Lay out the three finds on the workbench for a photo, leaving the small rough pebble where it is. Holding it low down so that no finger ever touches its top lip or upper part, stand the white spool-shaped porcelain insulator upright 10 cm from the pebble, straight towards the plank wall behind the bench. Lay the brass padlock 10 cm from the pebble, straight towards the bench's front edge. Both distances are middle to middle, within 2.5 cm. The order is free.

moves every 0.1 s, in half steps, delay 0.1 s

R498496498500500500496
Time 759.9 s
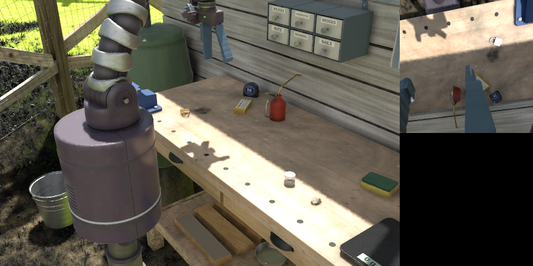C528 R502641660500600500444500583116e470536617

R494506504500494500500
R485520511500486500492
R474534522502476500500
R466546530502468500494
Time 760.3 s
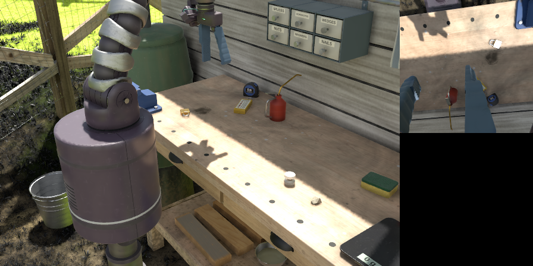C528 R499646663500600500436500577106e469538620

R462552534502464500500
R462552536502464500493
R464548536502464500500
R462552536502464502494
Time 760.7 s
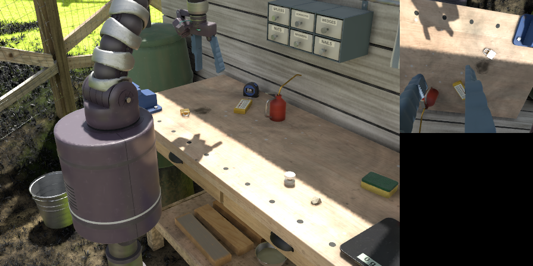C528 R492656670499600500420499560093e466544626

R462554534504464502500
R462552534504464502494
R462550534504464502500
R462552534502464502493
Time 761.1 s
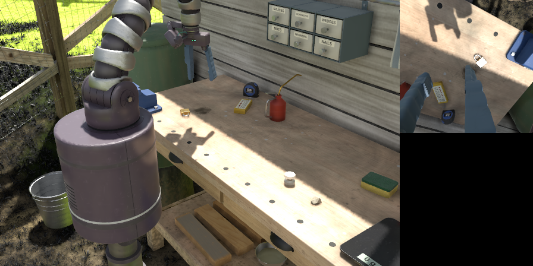C528 R484669678497600500406497535081e464553634

R462552532502464502500
R462552534502464502494
R462556534502464502500
R464558534502464500495
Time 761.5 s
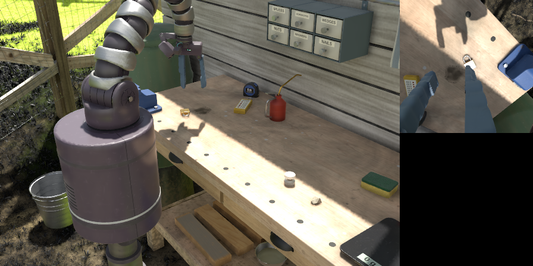C528 R475681686496600499400496509068e462564642

R466566528502468500500
R470574522502474502500
R481564515504482502500
R492550503
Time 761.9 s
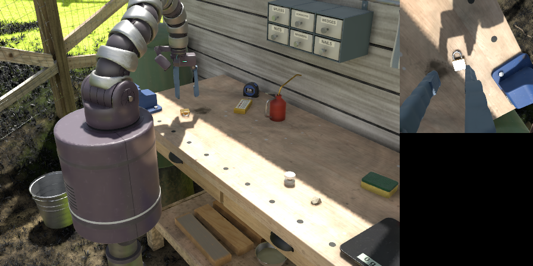C528 R468698693495600498401495485063e461581650

R500524498
hold
R500498496
hold
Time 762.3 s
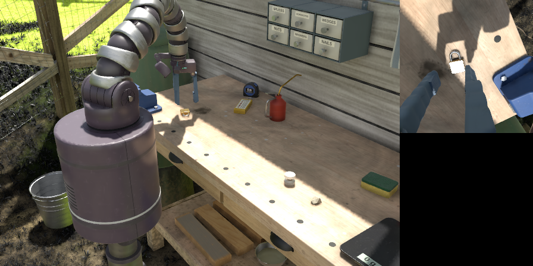C528 R468702693495600499401495485063e461583650

hold
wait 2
R500494496
R500492496
hold
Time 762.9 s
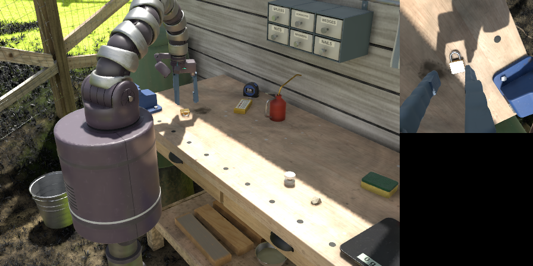C528 R468702693495600499401495485063e461583650

hold
hold
R498514496500498500496
R498534494500496500492
R498542494500496500500
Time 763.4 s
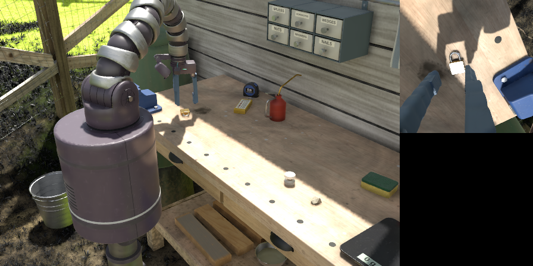C528 R468704693495600499401495484055e461584650

R498538494500498500497
R500530496
R502522498
hold
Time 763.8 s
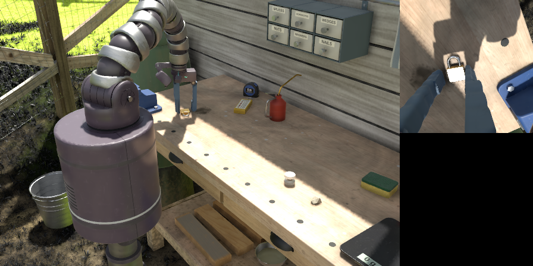C528 R468712692495600498402495483052e463591651

R500502498
R500498498502500500483
hold
hold
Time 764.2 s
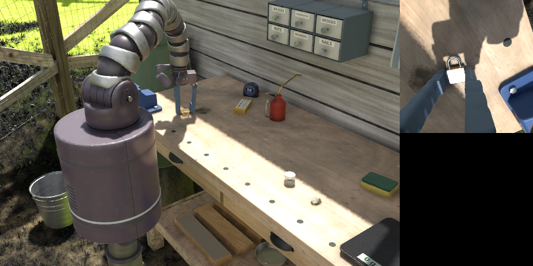C528 R468714692495600499402495483040e463592651

hold
R498492498
R498474498500500498494
R498456498
R500450498
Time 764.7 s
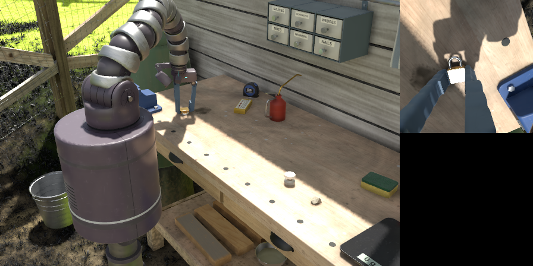C528 R468711692495600499402495483039e463591651

R500456498
R498474498
hold
hold
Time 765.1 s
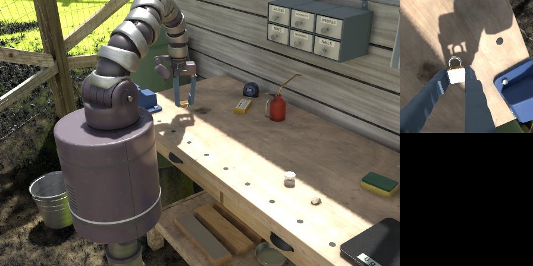C528 R468704693496600499402495482039e461585650

R500496496
hold
hold
R509494479
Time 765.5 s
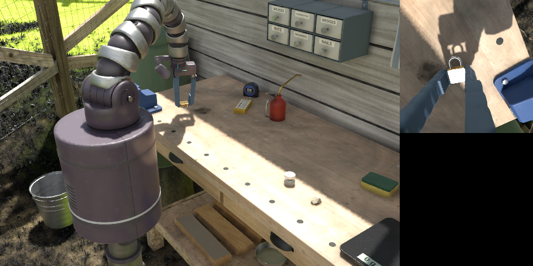C528 R468704693495600499402495482039e461585650

R519492457500498500500
R530488434
R538488416498496500500
R538490406
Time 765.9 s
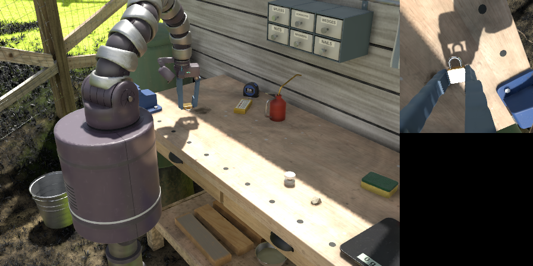C528 R474703680494600500402495481039e463578644

R540488408498496500500
R542490405498496498500
R543492403496496498500
R543494401496496498500
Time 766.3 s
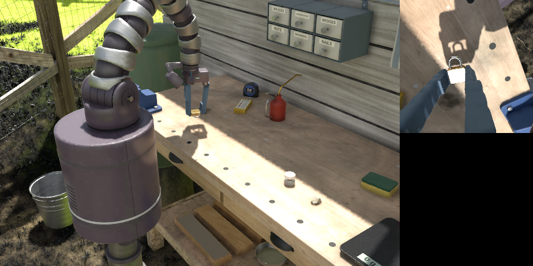C528 R483702660494600501403495478039e470571635

R543496399496494500500
R545496401
R545496399496496498500e543490451
R547496401496494498500e543492449
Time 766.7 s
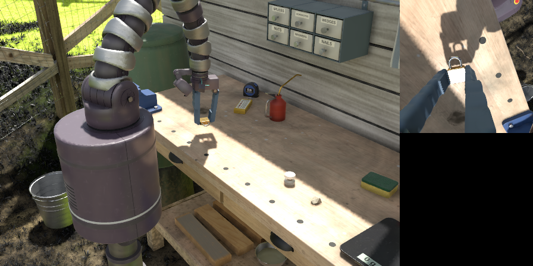C528 R492702641494600500403494475039e479568625

R545498399e548494445
R545498401498496498500e552494437
R547496399498496498500e553494433
R547496399496496500500e551494433
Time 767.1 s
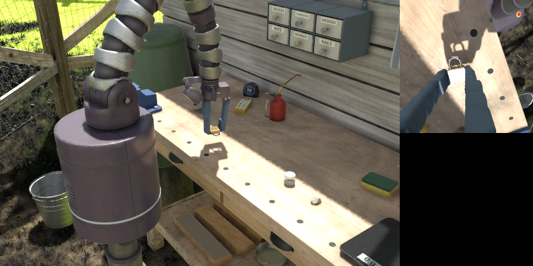C528 R502702617495600500404495472039e494566607

R549496399496496500500e548498435
R547498401496496498500
R547498399498496498500
R545498399498496498500
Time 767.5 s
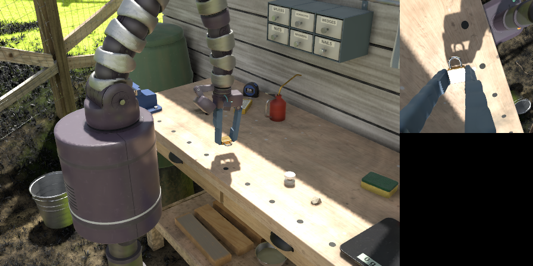C528 R511702599494600499405495469039e502565594

R547498399496496498500
R547498399496496498500
R547498401496496498500
R547498401496496498500
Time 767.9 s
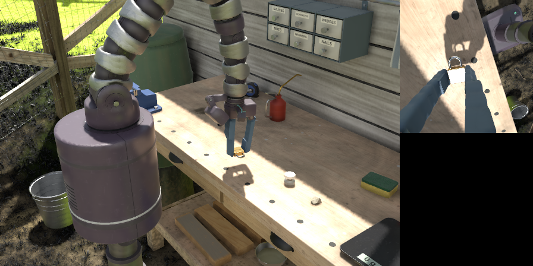C528 R522702574495600500406495466039e514565570

R547498401496496498500
R547498401498496498500
R547498401498496500500e527506424
R549498399496496500500
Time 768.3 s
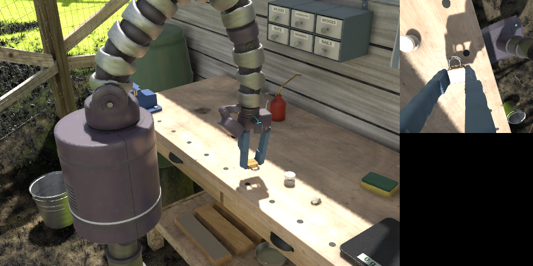C528 R531703556495600500407495463039e519566554

R549496401496496498500
R549496401496496496500
R547496401496496496500
R547496401496494498500
